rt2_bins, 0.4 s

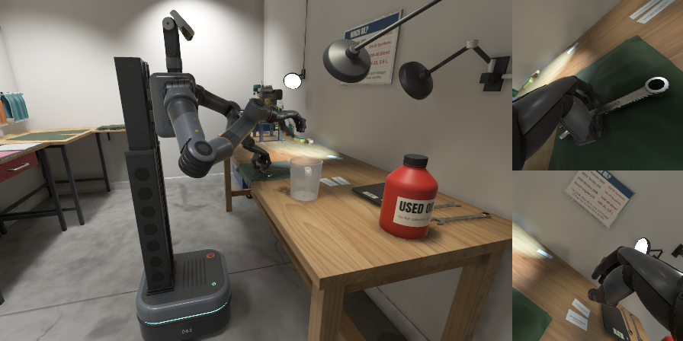R 533 -169 222, 56 10 -82, 81 13 57, 20, tips 17 29 124, 25 65 125, 6 65 124, -14 66 121. L 427 0 9, 1 0 -100, -97 -23 -1, 4, tips 17 -32 107, 25 -60 112, 6 -45 63, -14 -43 57. Base. Camera 111 -1161 389, 23 92 -31, 97 -24 0

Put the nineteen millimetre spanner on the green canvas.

0 128 128 128 128 128 128 203 128 128 128 128 128 128 128 128 128 128 128 128 127 128 126 128 128 128 255 127 133 131 128 126 129 128 129 131 128 129 130 128 128 128
